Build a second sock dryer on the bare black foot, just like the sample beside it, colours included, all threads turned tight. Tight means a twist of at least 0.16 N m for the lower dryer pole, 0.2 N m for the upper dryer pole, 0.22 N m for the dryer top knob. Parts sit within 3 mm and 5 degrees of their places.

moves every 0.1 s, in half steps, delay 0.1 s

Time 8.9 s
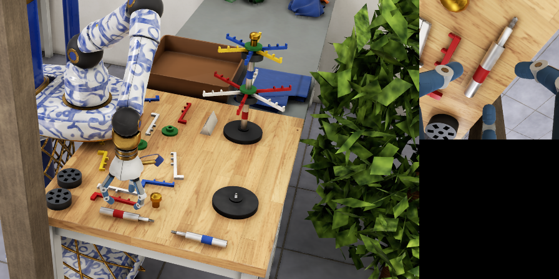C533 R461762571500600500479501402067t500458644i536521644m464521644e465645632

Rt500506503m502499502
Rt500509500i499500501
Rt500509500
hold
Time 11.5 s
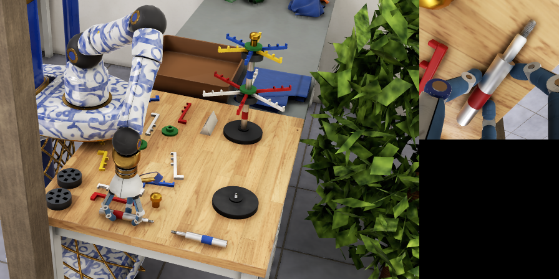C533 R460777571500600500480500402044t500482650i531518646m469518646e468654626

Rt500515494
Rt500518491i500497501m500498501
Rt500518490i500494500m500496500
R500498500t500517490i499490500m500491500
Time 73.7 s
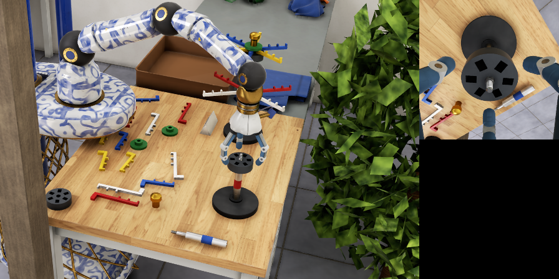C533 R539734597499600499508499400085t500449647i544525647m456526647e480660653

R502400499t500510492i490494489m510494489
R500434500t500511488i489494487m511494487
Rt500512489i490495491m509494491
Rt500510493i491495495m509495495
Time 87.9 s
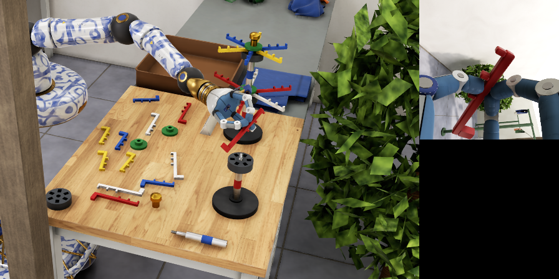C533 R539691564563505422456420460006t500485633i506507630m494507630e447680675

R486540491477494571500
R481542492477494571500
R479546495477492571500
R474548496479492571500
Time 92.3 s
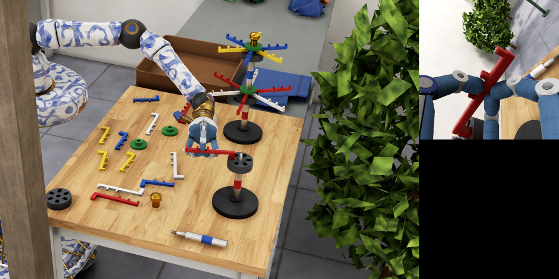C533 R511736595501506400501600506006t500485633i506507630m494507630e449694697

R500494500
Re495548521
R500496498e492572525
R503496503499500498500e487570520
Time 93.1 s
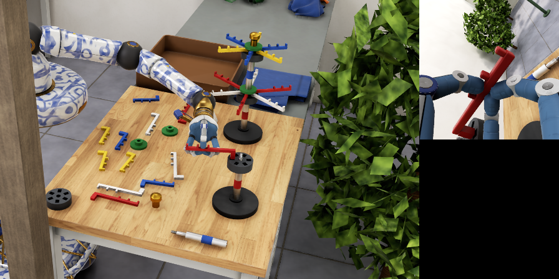C533 R511735596501506400501600506006t500485633i506507630m494507630e446717706

R500504500e490544489
R502512500502500499500e496522493
R502518499
R500520498502500500500i490491490m509491491
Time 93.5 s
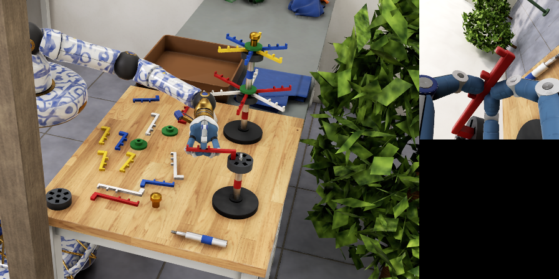C533 R512737596501508400501600508006t500485633i506507630m494507630e444726704

R500516490502492500500
R502508476502474500500
R501502459502456500500
R506500446500444500500
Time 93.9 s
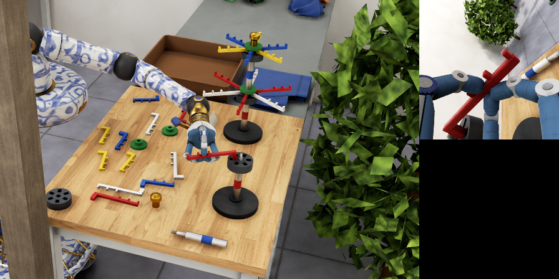C533 R512740592514509401500600509006t500485633i505507630m494507630e443728706

R512502439500436500500t500513491
R520504439502430500500
R530504443502428500500
R536504449502430499500t500512492e529440384
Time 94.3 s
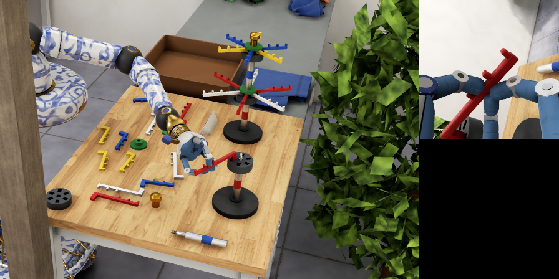C533 R518740579558509419497600509006t500486632i505507630m494507630e445721705

R539504458504436499500e514466376
R536504467504444501500
R525504479503460503500
R506502493502486500500
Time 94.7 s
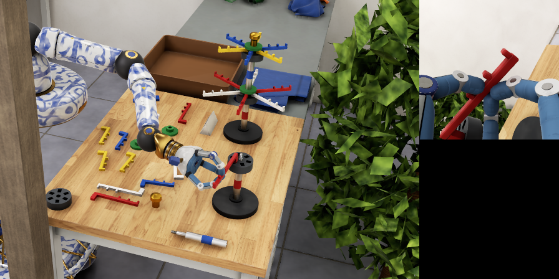C533 R527740572586510451494599509006t500485633i505507630m494506630e449714681

R493498503500504500500
hold
hold
R500502498
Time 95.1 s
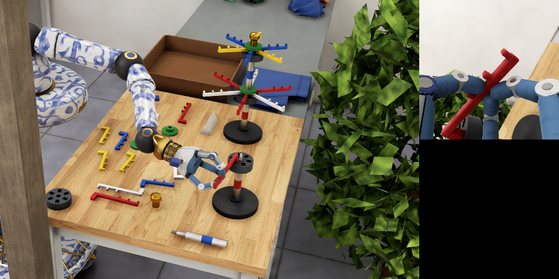C533 R526740572587510452494599510005t500485632i505507630m494506630e449713678

hold
R500496500
R500486500
R500478500
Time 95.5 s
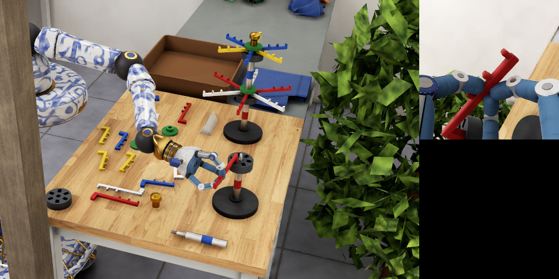C533 R526740572587510452493599510005t500485632i505507630m494506630e449713678

R500476500
R500476500
R500478500
R500482500
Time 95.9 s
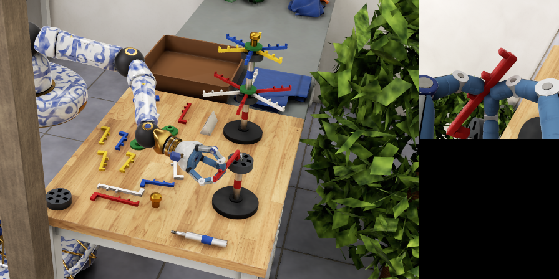C533 R526735572587510451493599509005t500486632i506507630m494507630e449710679

R500490500
hold
hold
R493500504497510503500
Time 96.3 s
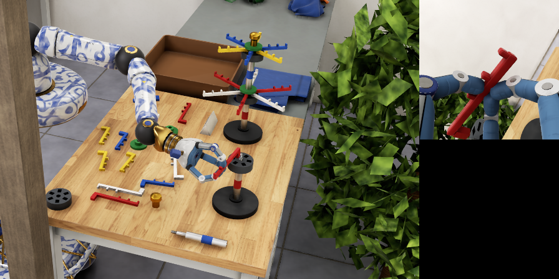C533 R527733572587510451493599509005t500486632i506507630m494507630e449709679

R485500511495518505500
R484500515492522506500
R485502511492522506500
R485502511490522506500
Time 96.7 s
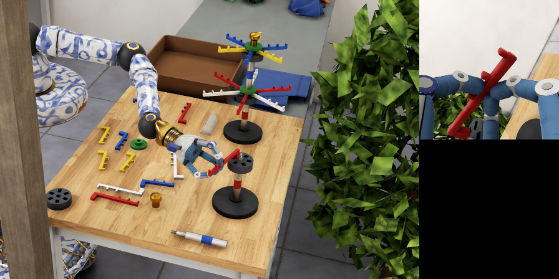C533 R524733574580511440490599506005t500486632i506507630m494507630e450709686

R485502511492520506500
R490502506495514503500
R498504501
R500506500
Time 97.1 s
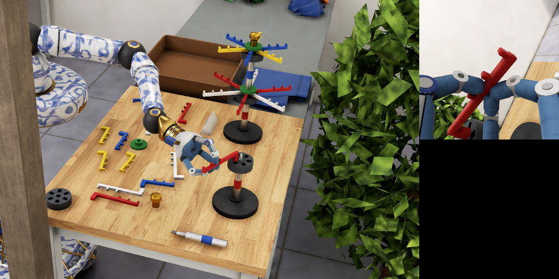C533 R521734575571511431488599503005t500486632i506507630m494507630e449711694

R500506500
R500508500
R500510500
hold
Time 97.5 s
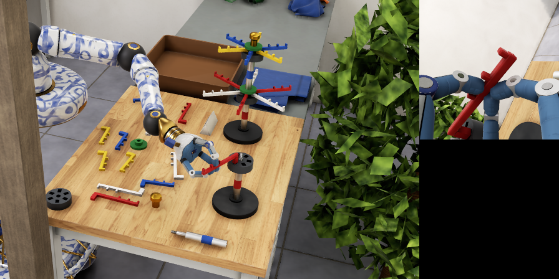C533 R521736575571511431488599503005t500486632i506507630m494507630e449713694

R500502500
hold
hold
R500510500503500503500
R502520500505500503500
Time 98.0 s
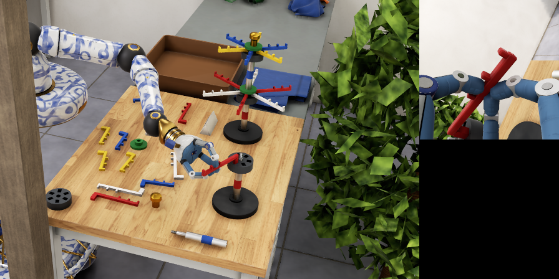C533 R521737575571511431487599503005t500486632i506507630m494507630e449714694

R502522500
R500520498500496502500
R511512490502484500500
R521506482506472499500
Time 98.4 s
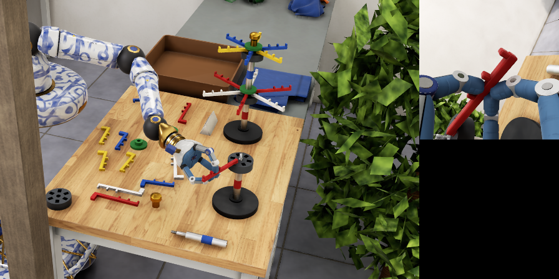C533 R522741575573514433486599505005t500486632i506507630m494507630e449715693

R527504480506464499500
R527502482506466499500
R512502493504484499500
R497500503502502499500
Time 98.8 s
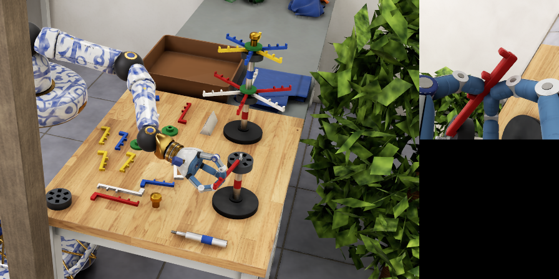C533 R527742571586516452486599506005t500486632i506507630m494507630e449714678

R494498507500506500500
hold
hold
Rt500509495i492493493m507493493
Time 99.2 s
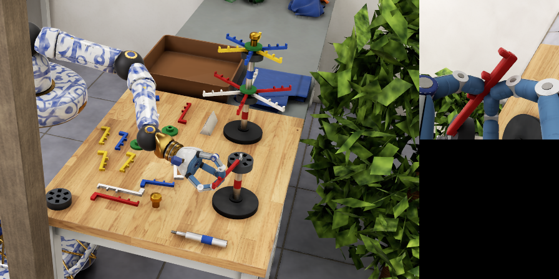C533 R526742572585516450486599507005t500486632i506507630m494507630e449713679

R500502502t500503498i497497498m503498498
Rt500499500i501500500m499500500
Rt500499500i501501500m499501500
Rt500498500i502501500m498501500
R500500500t500498499i502501499m498501499
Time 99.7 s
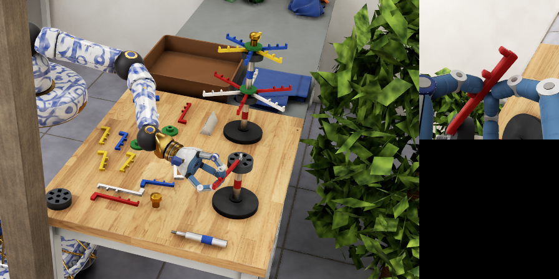C533 R526742572585516450486599507009t500484633i507508631m493507630e449713679

Rt500495500i507503500m494503501
Rt500488501i515506501m488505502
Rt500485501i517507501m484507502
Rt500491500i513505502m486506502
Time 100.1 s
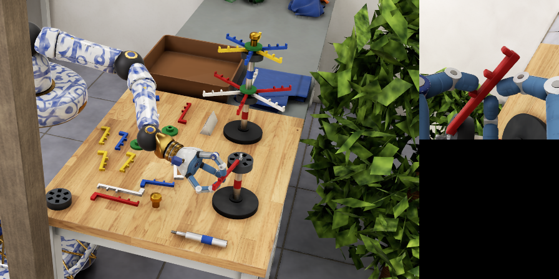C533 R526742572585516450486599507026t500475633i516512631m485511631e449714679

Rm491504501
Ri503501501
hold
R500500500i501500500m499500500
hold
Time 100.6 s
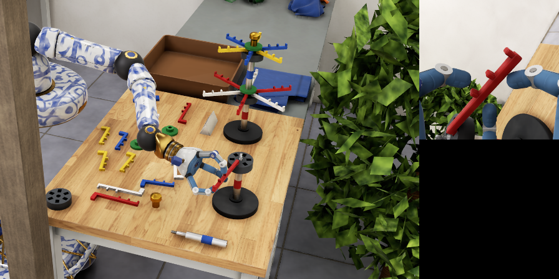C533 R526742572585516450486599507045t500469633i526516633m474516633e449714679

R500502500
hold
hold
hold
R488496507
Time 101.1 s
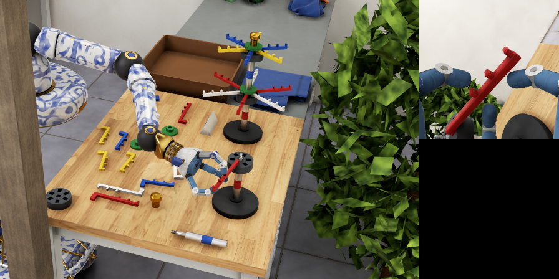C533 R526743572585516450486599507045t500469633i526515633m473515633e449714679

R474494516
R455492526
R444488536500502500500
R445484553506512501500
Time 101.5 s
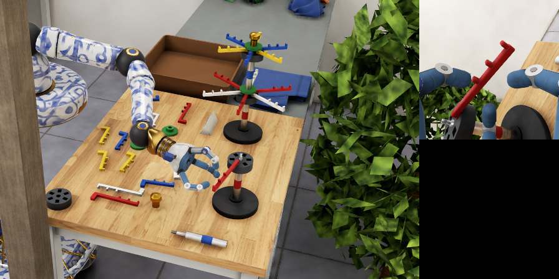C533 R519741576585516449486599507045t500469633i526515633m473515633e449713684

R449484568511522505500
R452490583518532510500
R454500592525538516500
R455506596528538521500
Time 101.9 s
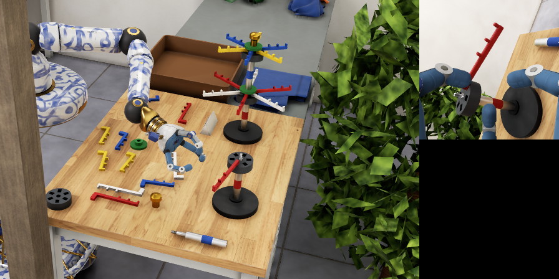C533 R508739592573525437483597519045t500469633i526516633m473515633e448704705

R457510597531534524500
R459514599533528526500
R461516598534522529500
R461516598538516531500
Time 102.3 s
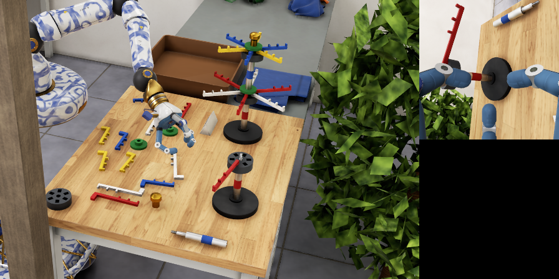C533 R498742613552551431475586544045t500469633i526516633m473515633e439677722

R461516596538510531500
R466514595536502531500
R468514595536496531500
R466514593536490529500e447418385
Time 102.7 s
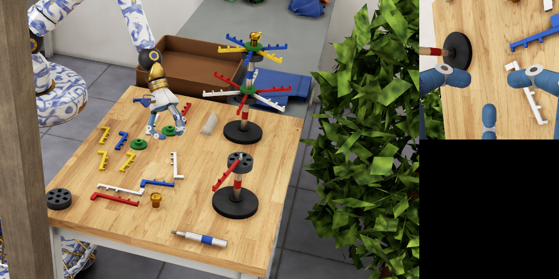C533 R489747634534576445461565566045t500469633i526516633m473515633e425645710

R467514591536484529500e456444397
R466516593534478529500e467464412
R466518595533472528500e476478427
R464520594531466526500e485490441
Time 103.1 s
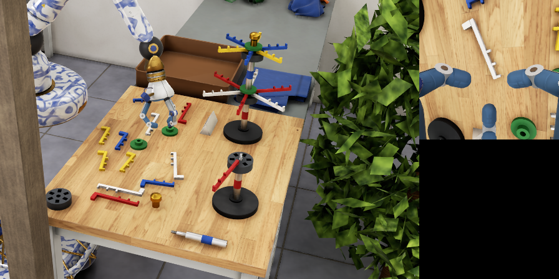C533 R481751655522593469441538572045t500469633i526516633m473515633e416632690

R464524594527462525500e495498452
R464528594523458524500e505506462
R466530595520454521500e513512472
R466536593516450518500e520516486
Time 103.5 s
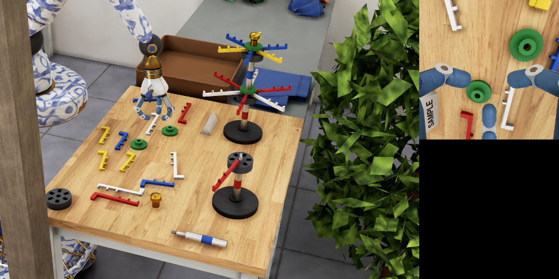C533 R473757676510599491418514555045t500469633i526516633m473515633e415631681

R467540589512450517500
R473540572507460512500
R482536549504472507500
R490522524503484503500
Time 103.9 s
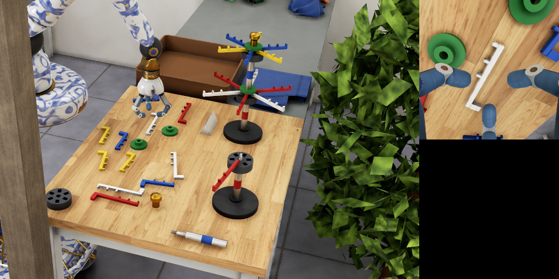C533 R466766693501600499403501526045t500469633i526516633m473515633e420635681

R499508506
R500500500500500500500
hold
hold
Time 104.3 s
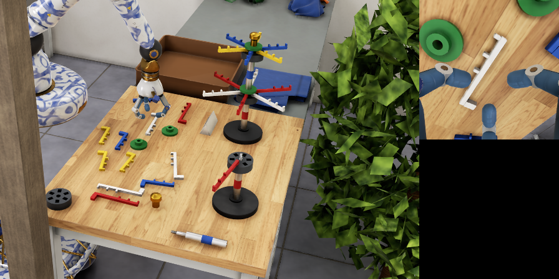C533 R466768695500600500402500521045t500469633i526516633m473515633e422637681

R499524496500502500500t500501500i498498500m503498500
R499546496498504500500t500503500i496497500m504497500
R500550498i496497500m504497500
R500542500t500505500i497498500m503498500
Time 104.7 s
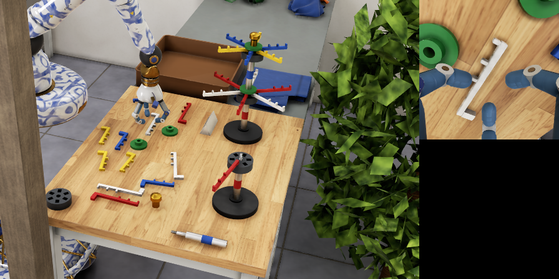C533 R466774695500600499403500523040t500471633i524514633m476514633e426640682

R500532498t500504499i496498498m504498498
R500522500t500502500i499500500m501500500
R500510500t500502499i495498498m505498498
Rt500505497i491495496m509495496
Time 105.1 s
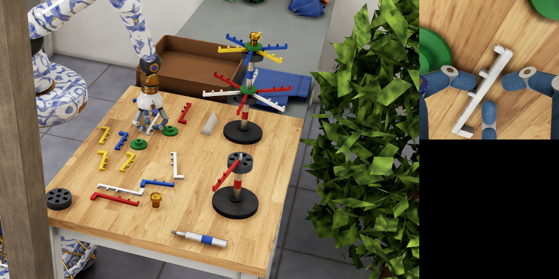C533 R466781695501600499403501523033t500475632i521512632m479512632e430645684

Rt500500501i501500501m499501501
R500500500t500499501
Rt500500502i501500503m499500503
Rt500505500i497498501m503498501
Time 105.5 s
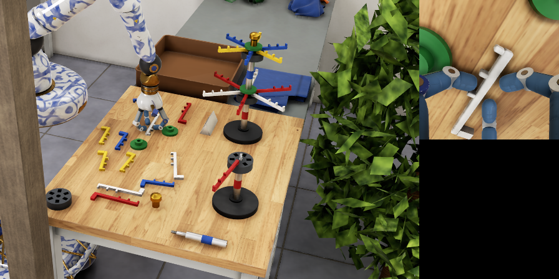C533 R466781695501600499403501523030t500476632i520511632m480512632e430645684

hold
Rt500506500i495498500m505497500
Rt500504500i495498500m505497500
Rt500504500i495498500
